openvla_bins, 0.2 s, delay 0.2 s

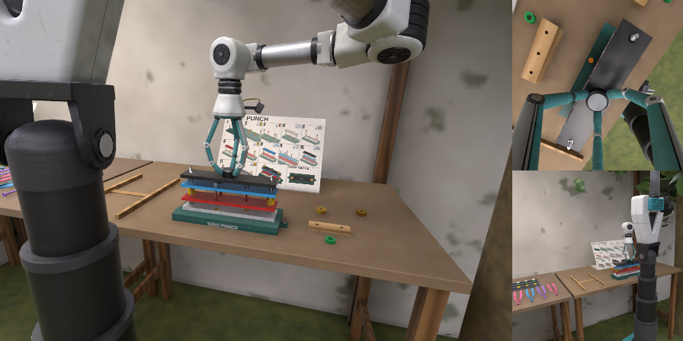R -74 0 704, -3 96 29, -23 27 -93, 34, tips 0 -24 199, 20 12 199, -20 12 199. Base. Camera 351, 4 -96 -29

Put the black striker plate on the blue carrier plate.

128 128 128 128 128 128 59 128 126 128 130 129 128 126 129 128 128 128 128
